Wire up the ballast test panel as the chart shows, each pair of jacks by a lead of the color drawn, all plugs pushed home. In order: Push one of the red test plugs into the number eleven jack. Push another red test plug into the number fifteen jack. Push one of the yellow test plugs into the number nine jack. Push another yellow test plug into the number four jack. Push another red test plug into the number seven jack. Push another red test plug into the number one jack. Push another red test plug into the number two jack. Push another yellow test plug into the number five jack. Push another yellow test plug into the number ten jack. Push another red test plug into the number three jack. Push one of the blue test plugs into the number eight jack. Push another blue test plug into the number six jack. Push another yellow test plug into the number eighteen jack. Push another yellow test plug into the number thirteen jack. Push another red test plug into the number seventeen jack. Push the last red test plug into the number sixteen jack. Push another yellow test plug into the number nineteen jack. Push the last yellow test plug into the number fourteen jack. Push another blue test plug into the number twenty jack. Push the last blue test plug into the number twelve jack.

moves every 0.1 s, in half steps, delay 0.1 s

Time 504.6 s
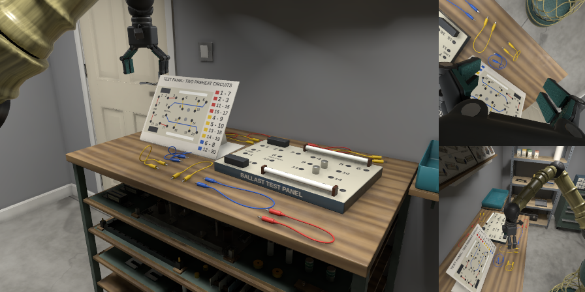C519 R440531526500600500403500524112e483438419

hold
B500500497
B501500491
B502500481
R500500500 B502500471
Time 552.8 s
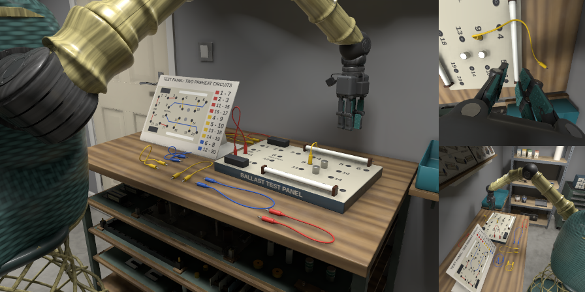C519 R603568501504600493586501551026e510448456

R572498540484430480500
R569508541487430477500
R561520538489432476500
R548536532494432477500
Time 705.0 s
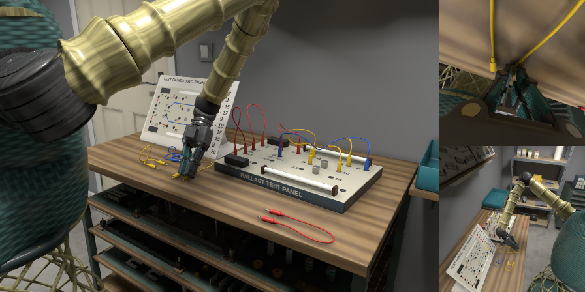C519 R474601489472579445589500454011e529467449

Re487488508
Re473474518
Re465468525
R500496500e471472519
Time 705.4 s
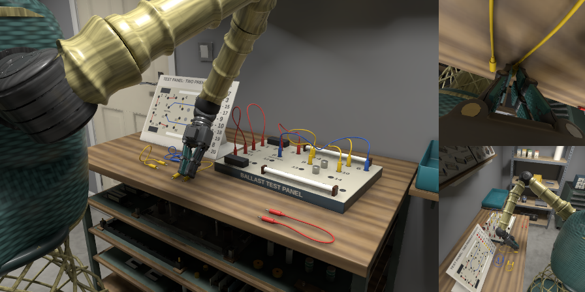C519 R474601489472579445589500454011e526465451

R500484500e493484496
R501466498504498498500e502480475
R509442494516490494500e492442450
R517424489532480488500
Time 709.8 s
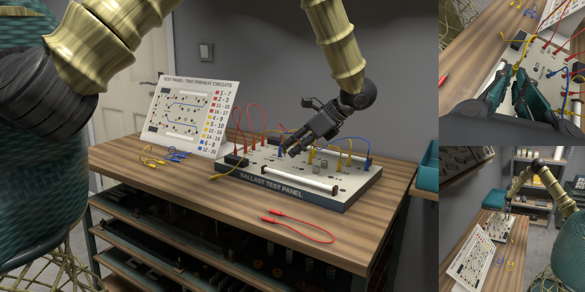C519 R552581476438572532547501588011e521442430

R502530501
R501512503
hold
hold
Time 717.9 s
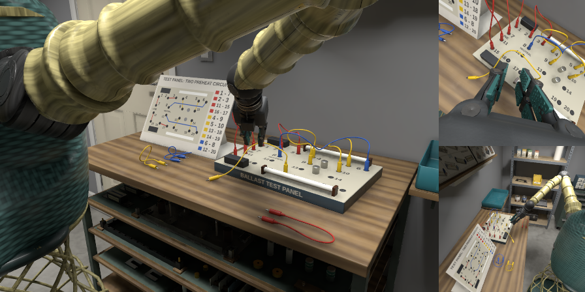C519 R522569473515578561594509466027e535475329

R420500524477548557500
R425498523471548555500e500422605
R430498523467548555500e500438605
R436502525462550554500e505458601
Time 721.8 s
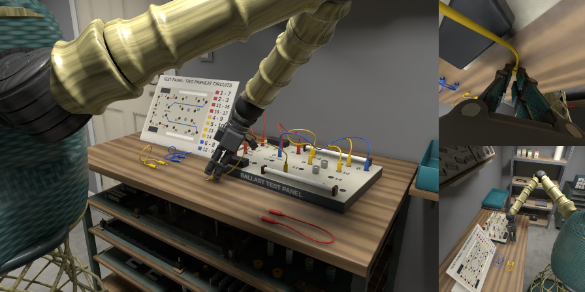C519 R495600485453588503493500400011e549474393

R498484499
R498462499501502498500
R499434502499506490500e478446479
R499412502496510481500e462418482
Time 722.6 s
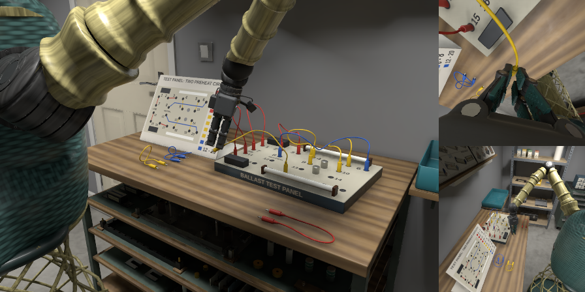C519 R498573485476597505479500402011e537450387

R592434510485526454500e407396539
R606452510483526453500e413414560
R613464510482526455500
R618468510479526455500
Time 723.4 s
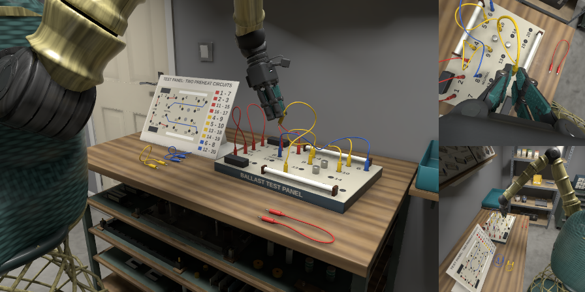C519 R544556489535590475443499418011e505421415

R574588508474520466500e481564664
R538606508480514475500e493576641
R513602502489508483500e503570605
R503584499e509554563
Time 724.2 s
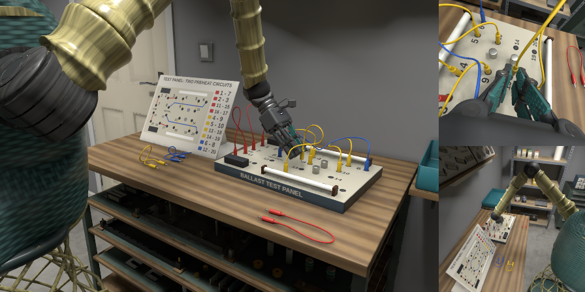C519 R558587490549575454431500427011e503442457

hold
hold
hold
hold
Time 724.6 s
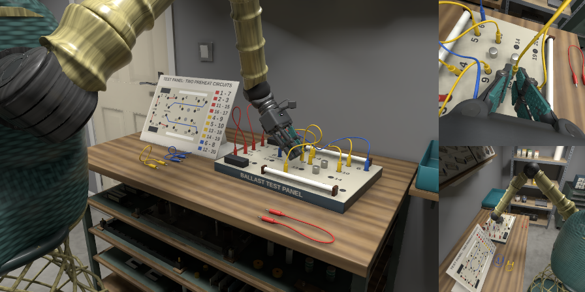C519 R558587490548575455431500427011e503442457

hold
hold
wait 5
R498502499
R498506499
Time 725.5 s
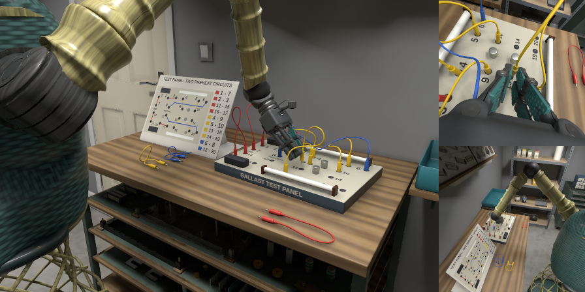C519 R558587490548575455431500427011e503442457

R500508500
R500510500
R500512500
R500510500
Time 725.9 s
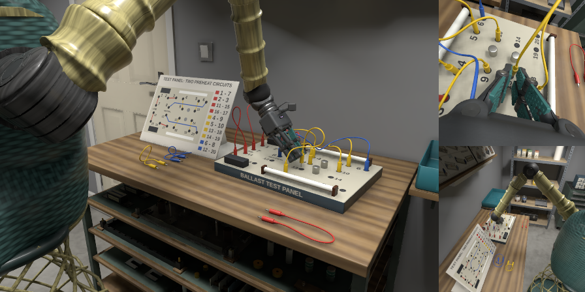C519 R558590490548575455431500427011e504444458

R500508500
R498508499
R498508499
R500506500
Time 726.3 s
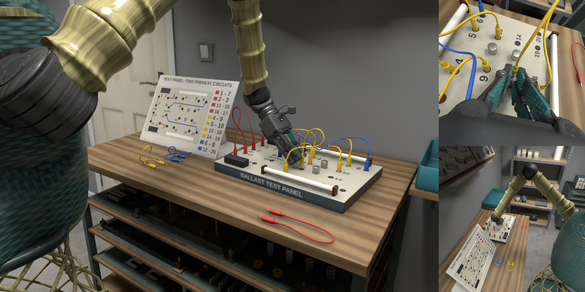C519 R558592490549575455431500427011e504445459

R499506502
hold
R500504500506500506500
R500502500513500516500
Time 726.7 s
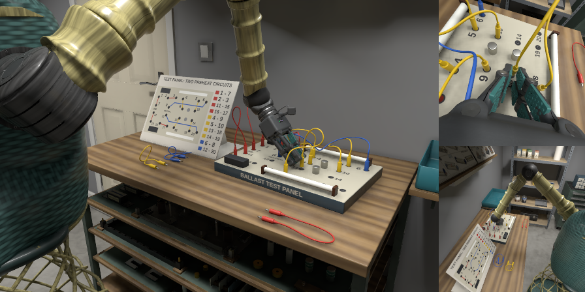C519 R558592490549575454431500427011e504446460

R498500499521500523500
R500496500524500525500e559486407
R497494501524500525500
R500494500522500524500
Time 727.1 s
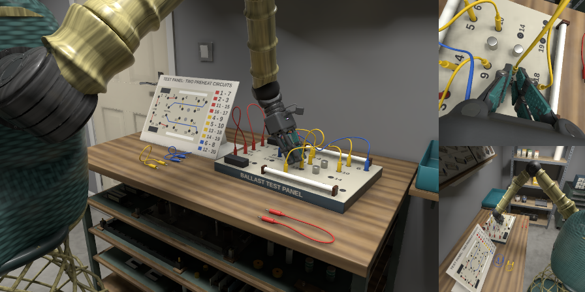C519 R558592490535587466431500427011e513443446

R500494500517500518500
R500496500509500508500
hold
hold
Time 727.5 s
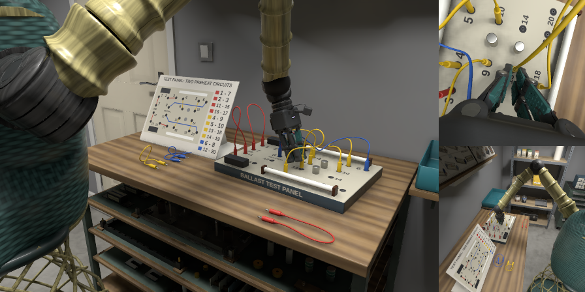C519 R558591490526593476431500427011e521443432

R499500502500500500500
hold
hold
hold
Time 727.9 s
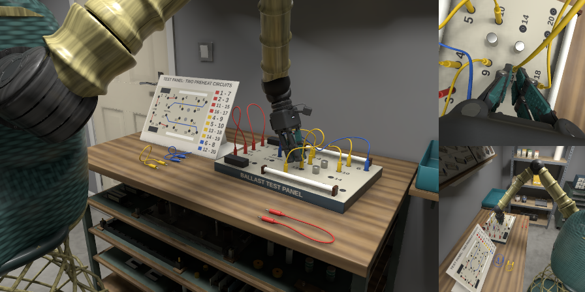C519 R558591490526593476431500427011e521443432

hold
R500504500
R498508499
R498514499
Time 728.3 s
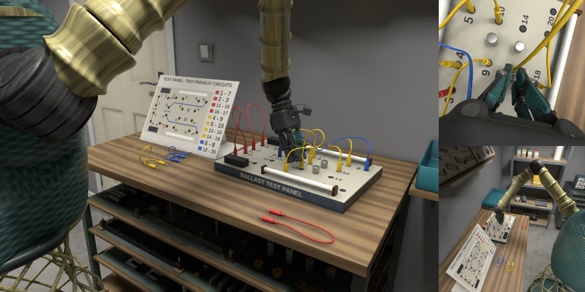C519 R558591490526593475431500427011e521443432

R499520497e511514502
R499524497
R499528497
hold
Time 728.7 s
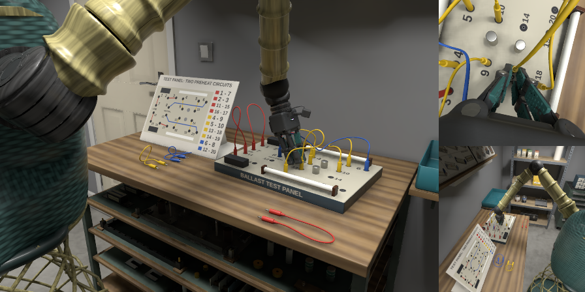C519 R558593490528593475432501427011e521444433

hold
hold
hold
R499508497
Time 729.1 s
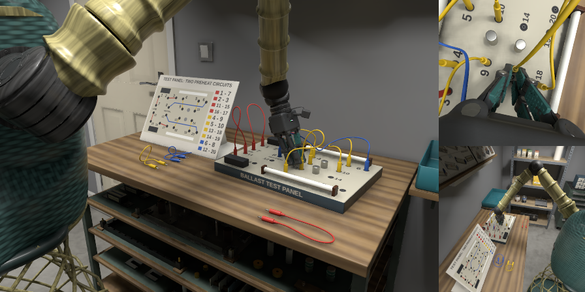C519 R558593490528593475432501427011e521444434

R499502497502500504515
R499500497
hold
hold
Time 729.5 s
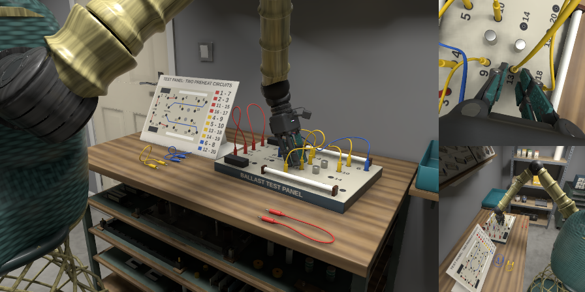C519 R558593489527593475432500427026e522444433

R499494502
R494480506
R489460509
R482428517e480466475
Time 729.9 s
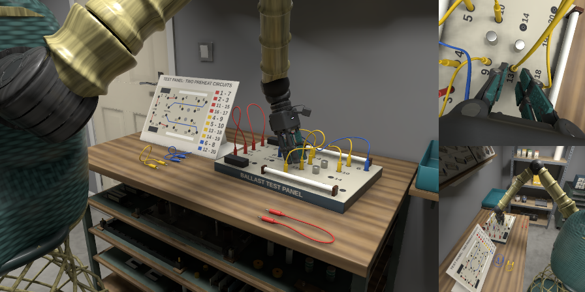C519 R557590490526593476432500427026e521443432

R476404522e474456466
R472390525502500504500e474452456
R471386522504500508500e479454441
R470388506512498515500e495462406
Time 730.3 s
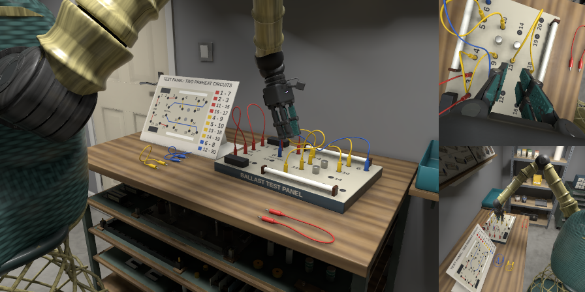C519 R552569495525594477432500427026e516434425

R465398484519494522500e511474371
R462426441522494524500e523490338
R462460405521494526500
R464492395520494528500
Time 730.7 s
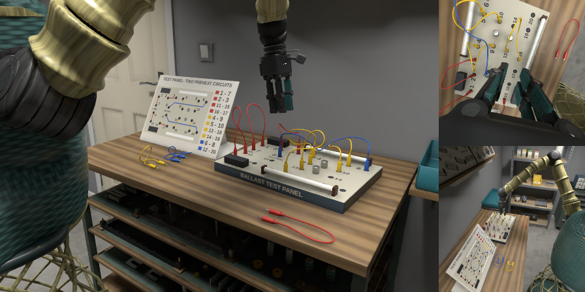C519 R545551490513598489434501425026e517427398

R470514396520494528500e526540337
R472532400518494527500e526556347
R472542405518494527500e526570355
R473554406518494527500e507554380
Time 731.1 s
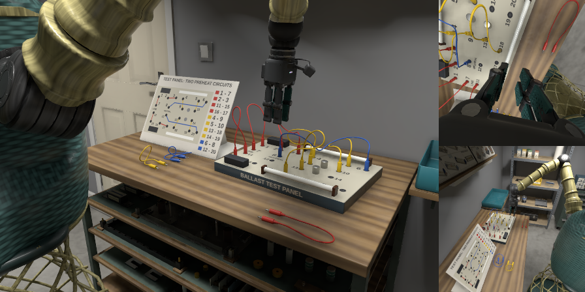C519 R537554465492599507438501421026e522435362

R474560404518494527500e488530406
R474560409518494527500e481520423
R476560410518494527500e487534422
R477562411516494527500e495554413
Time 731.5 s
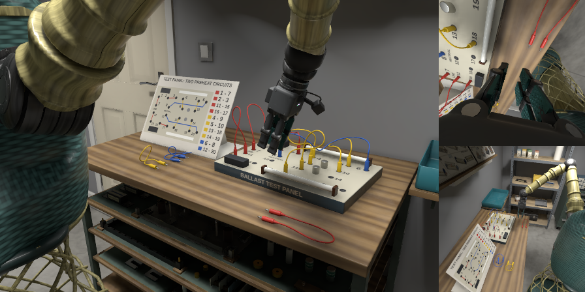C519 R532567445472594521442501419026e521444339

R478560414516494527500e489520455
R481560427515494524500e492490502
R486560452511496519500e512502518
R489558476507496514500e528524516
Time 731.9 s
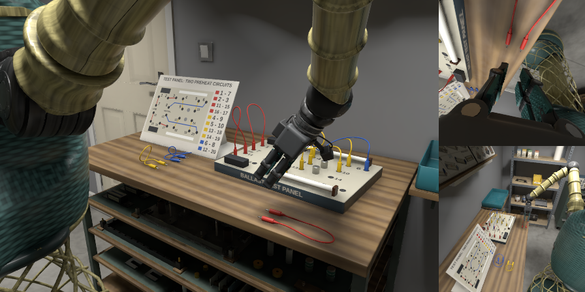C519 R528579429456584530445501417026e519449329

R494544491503496509500e529526514
R498528496501498506500e519518510
R502512497e508506505
Re502500501
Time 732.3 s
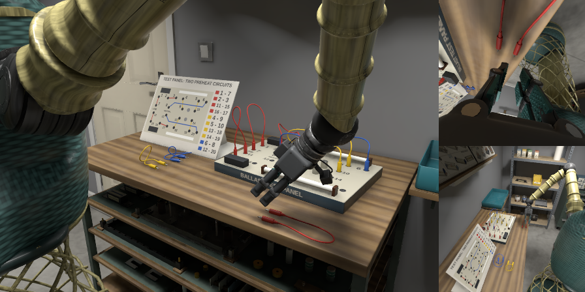C519 R527589425448579533446500416026e524454331

hold
hold
hold
hold
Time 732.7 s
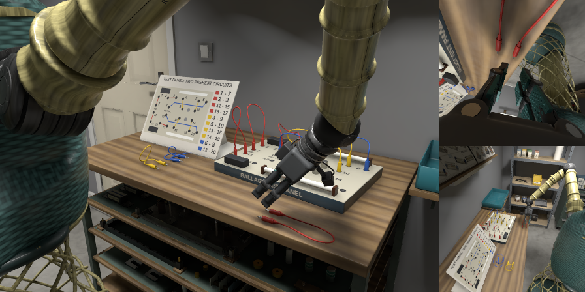C519 R527589425448579533446500416026e525454332

hold
R502516501500502500500
R504532501
R506542502501502498500
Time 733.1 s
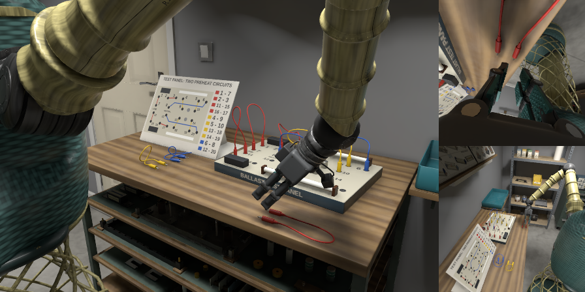C519 R527590425448579533446500416026e525455332

R504542501501502498500
R502536501500502500500
R499528502
R499520502
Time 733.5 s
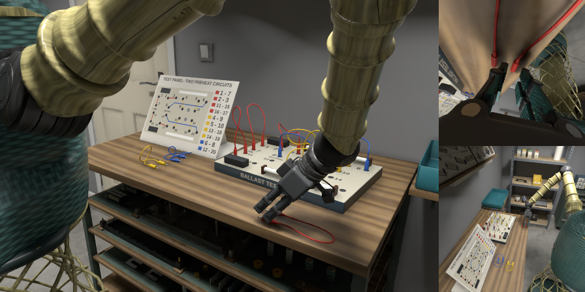C519 R528600425449579534445500417026e530461333

R500512500
R500506500
hold
hold
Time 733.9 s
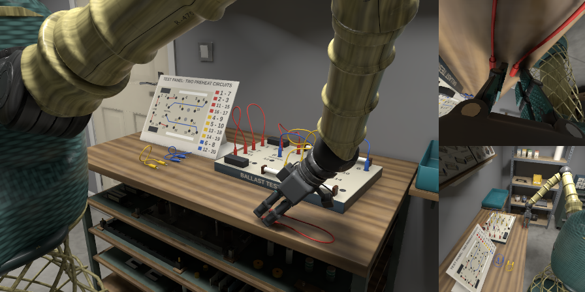C519 R528602425449579534445500417026e532464333

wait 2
R501502498
R502500497500500500490
R502500497500500500490
R500498500501500498476
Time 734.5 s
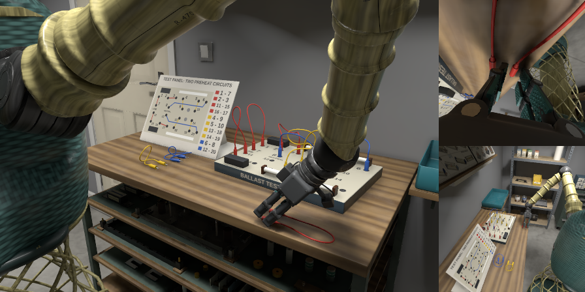C519 R528602425449579534445500417026e531464333

R499498502
hold
hold
R500496500
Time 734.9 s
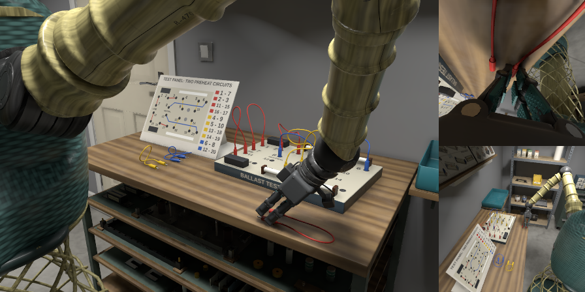C519 R529602425449579534445500417011e531464333

R500484500
R498464503498502499500
R496438514493512493500
R497418527487522484500
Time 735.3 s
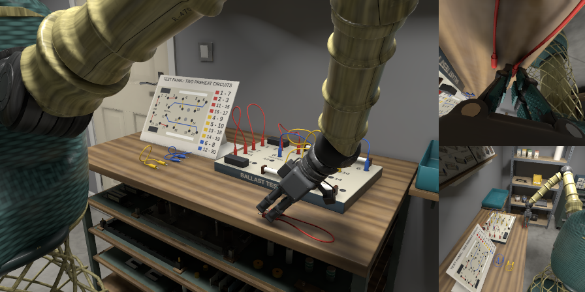C519 R529598425450579535444500417011e529460332

R497416534479528477500e432372563
R496424538474534474500e428376577
R499430542473536475500e423384591
R502434540472536477500e422394607
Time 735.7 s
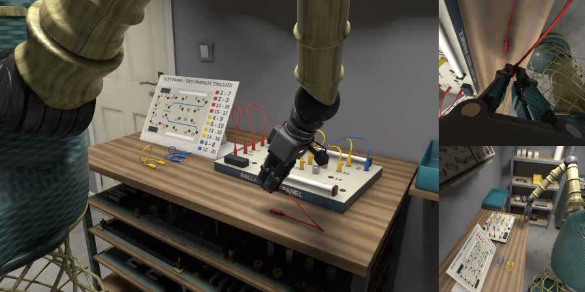C519 R529581431470590531428499431011e515435345

R505440537473534480500e419404616
R505444544472534481500e420416629
R504448555468536484500e424432641
R508450565467536485500e429450647
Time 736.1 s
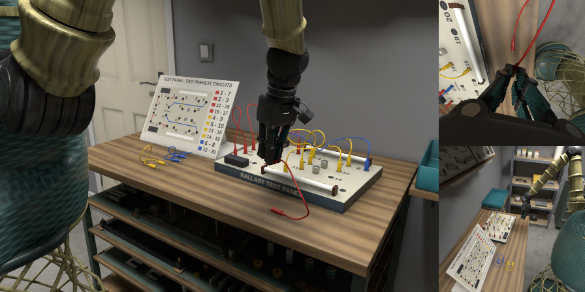C519 R530568440491598515412500452011e498413370

R513462578461540486500e448474660
R518478593456546488500e472502673
R522490605452550493500e484528691
R523494611452550497500e487550698
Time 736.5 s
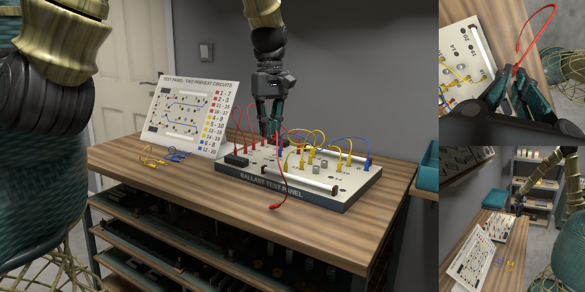C519 R532560454502600491403500477011e486407406

R521494607451548501500e495568686
R520492601452548504500e510586667
R519516587456546509500
R518550567461542512500
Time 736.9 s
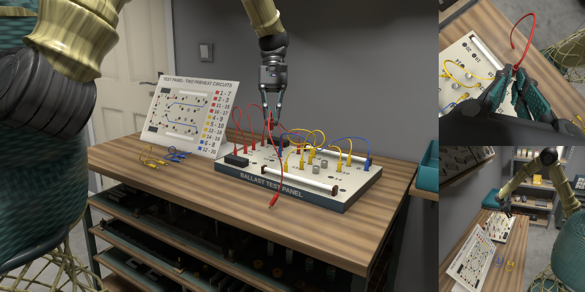C519 R537557480491587452402500518011e485421446

R515578543469532511500
R510598521483520508500
R504598505493510503500
R501582498
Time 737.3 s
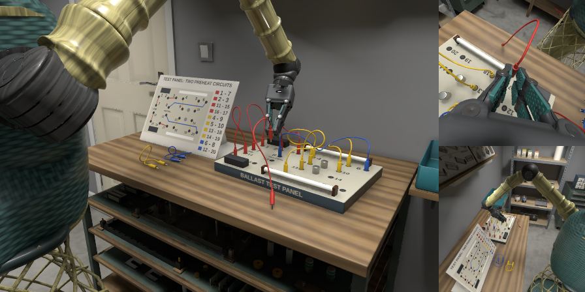C519 R540573491472572437409500541011e496445467

R502562501
R502542501
R500522500
hold
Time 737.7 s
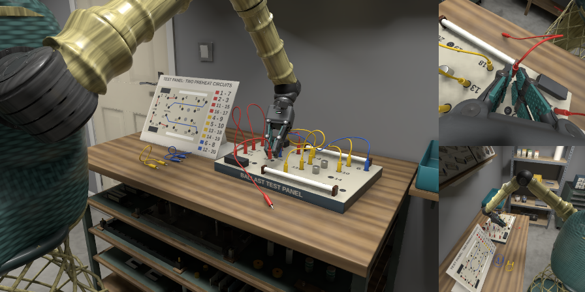C519 R540587492470572437410500543011e500455472

hold
hold
R501500498499500502500
hold
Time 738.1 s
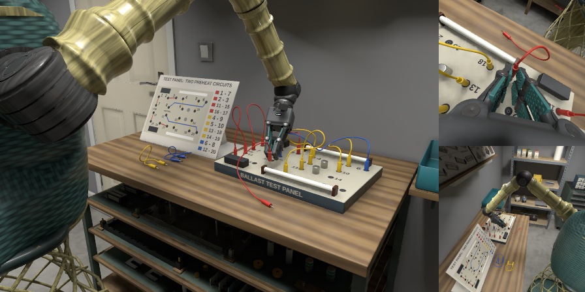C519 R540588492471572437410500543011e500455472

R500500500
hold
hold
hold
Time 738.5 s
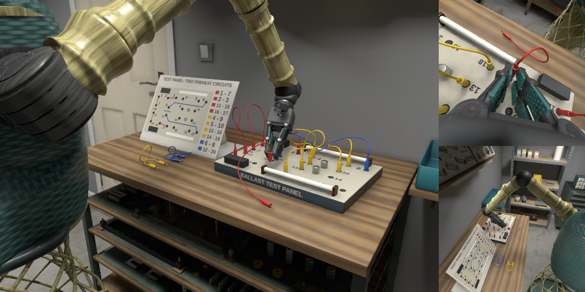C519 R540588491470572437410500543011e501456472

R498502499501500498500
R499508497504500498500
R499510497504500498500
R499510497504500498500
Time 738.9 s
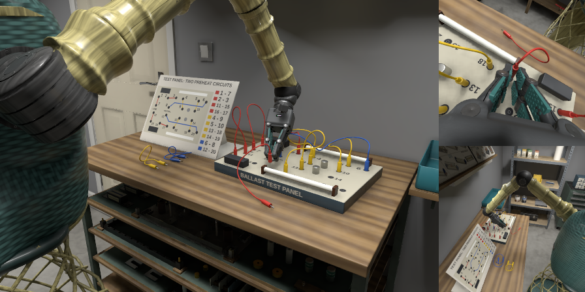C519 R540589491471573438410500543011e501455472

R498510499
R498508499
R500508500
R500508500
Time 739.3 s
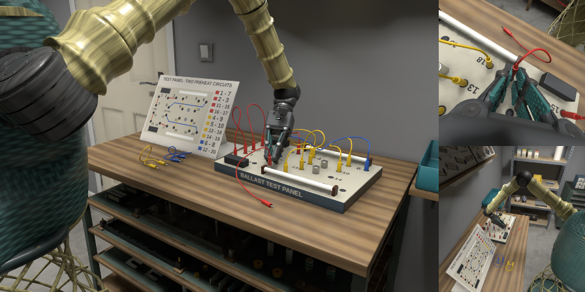C519 R540591491471574439410500543011e501456472

R500508500
R499508502
hold
R499504502506500499500
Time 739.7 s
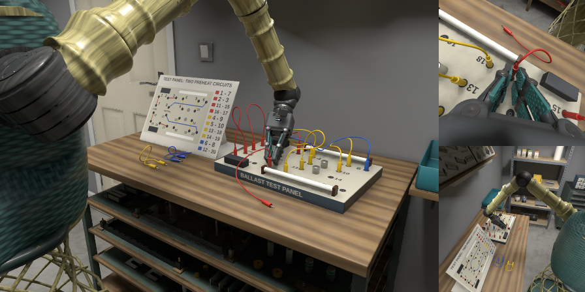C519 R540592491471574439410500543011e501457472

R502502504516500494500
R503498507528500487500
R503496507532500485500
R503496507532500485500
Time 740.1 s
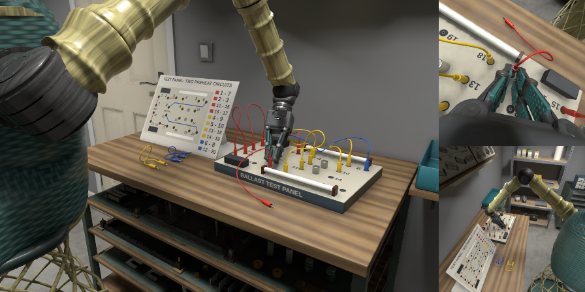C519 R540592492476583449409500543011e501452469

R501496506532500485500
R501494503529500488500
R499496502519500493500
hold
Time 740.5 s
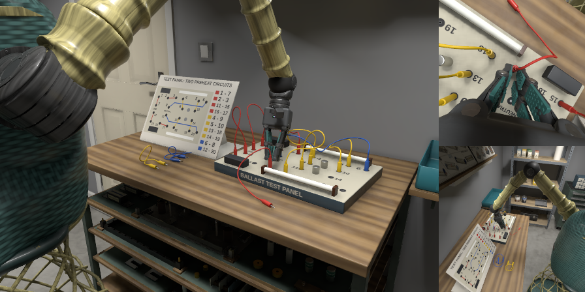C519 R540591492485594468409500542011e499441460

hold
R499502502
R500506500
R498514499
